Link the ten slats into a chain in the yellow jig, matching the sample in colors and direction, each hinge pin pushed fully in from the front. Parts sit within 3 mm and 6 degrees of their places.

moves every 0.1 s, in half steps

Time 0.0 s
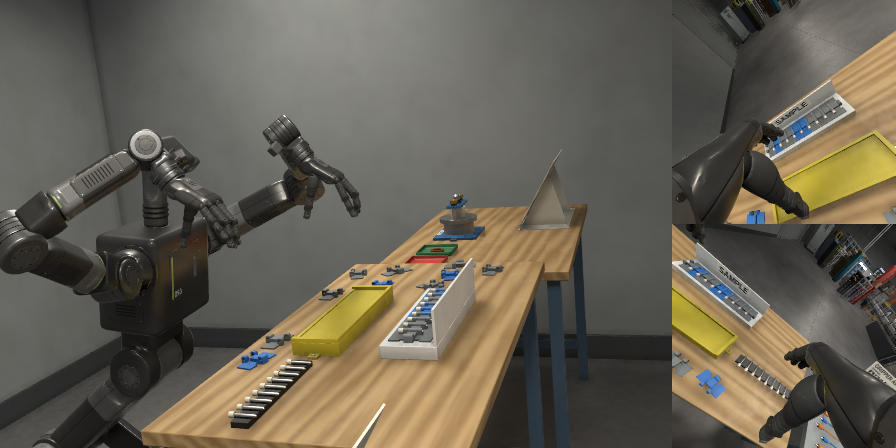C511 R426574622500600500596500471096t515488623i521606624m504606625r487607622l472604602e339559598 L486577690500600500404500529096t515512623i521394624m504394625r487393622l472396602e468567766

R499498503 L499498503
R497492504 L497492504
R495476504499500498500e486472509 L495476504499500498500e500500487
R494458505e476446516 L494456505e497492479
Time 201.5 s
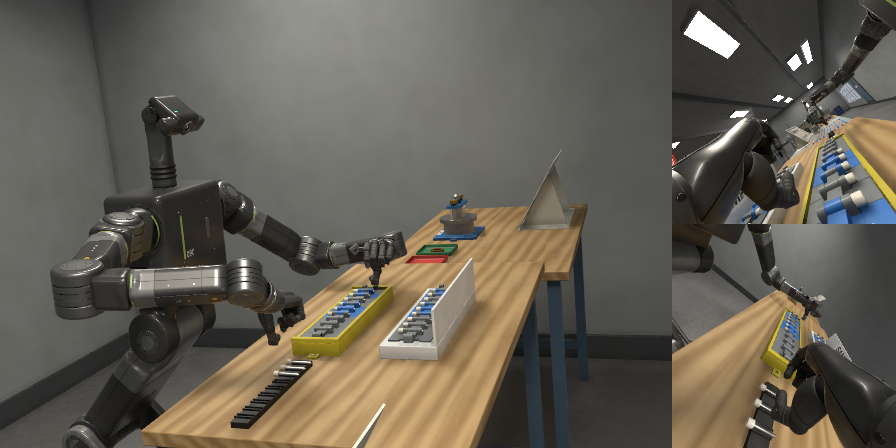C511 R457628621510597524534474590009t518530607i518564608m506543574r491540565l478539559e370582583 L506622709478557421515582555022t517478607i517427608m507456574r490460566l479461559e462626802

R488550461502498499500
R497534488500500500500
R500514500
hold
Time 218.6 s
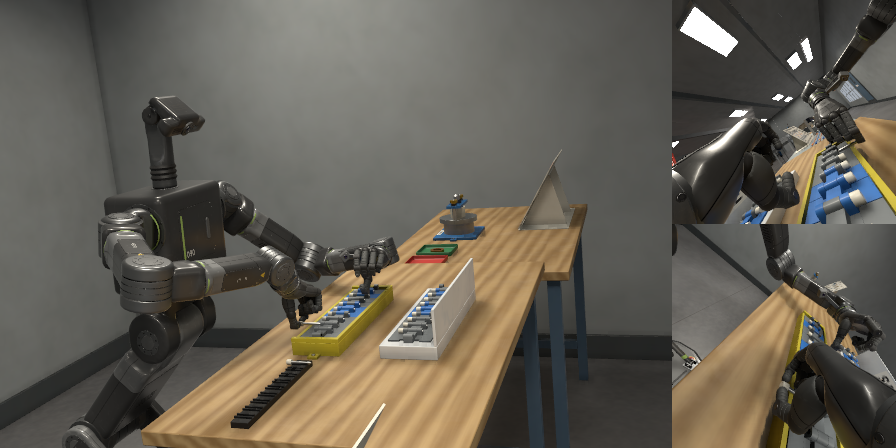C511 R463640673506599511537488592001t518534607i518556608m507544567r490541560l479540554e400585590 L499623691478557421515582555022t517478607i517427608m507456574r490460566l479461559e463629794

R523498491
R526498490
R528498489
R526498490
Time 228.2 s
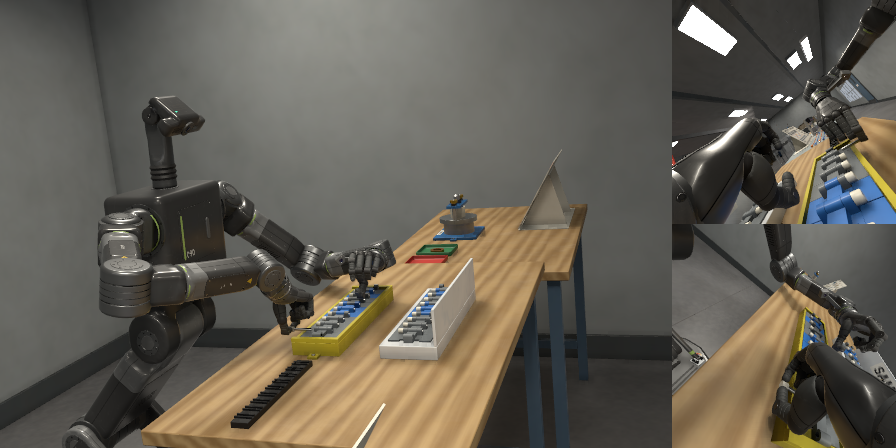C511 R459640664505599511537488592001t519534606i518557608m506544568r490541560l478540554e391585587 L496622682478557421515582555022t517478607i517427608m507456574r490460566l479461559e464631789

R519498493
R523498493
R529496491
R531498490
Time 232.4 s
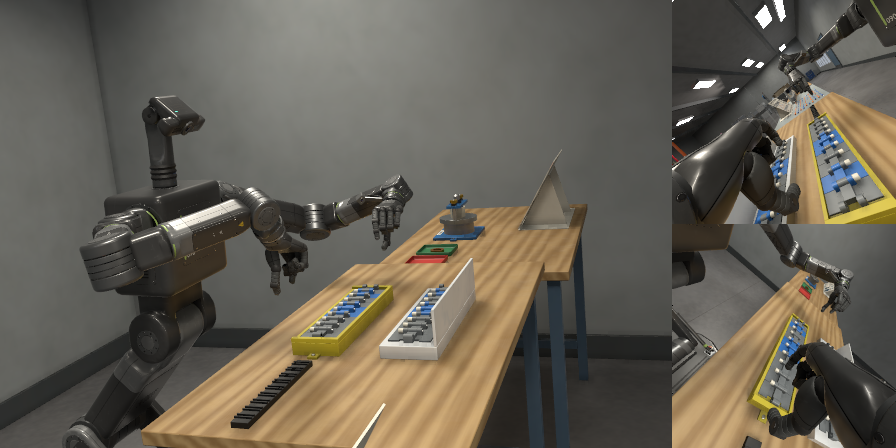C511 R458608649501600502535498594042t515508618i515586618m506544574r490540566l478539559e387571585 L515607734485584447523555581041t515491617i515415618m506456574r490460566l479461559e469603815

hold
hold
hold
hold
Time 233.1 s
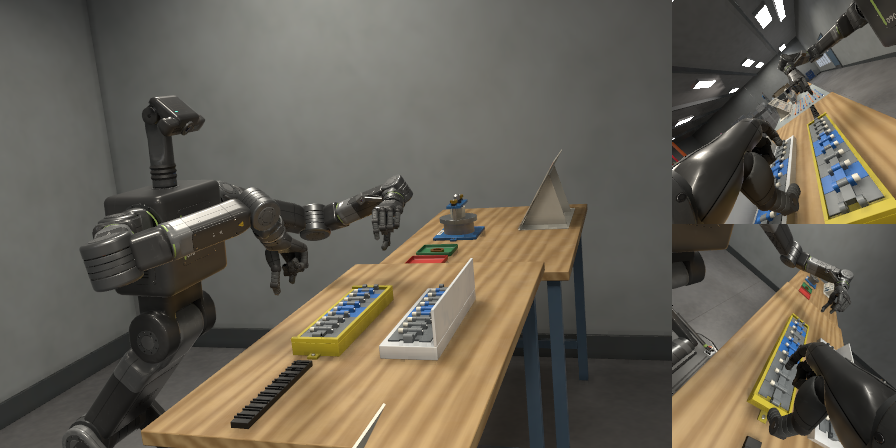C511 R458608649501600502535498594042t515508618i515586618m506544574r490540566l478539559e387571585 L515607734485584447523555581041t515491617i515415618m507456574r490460566l479461559e469603815

done
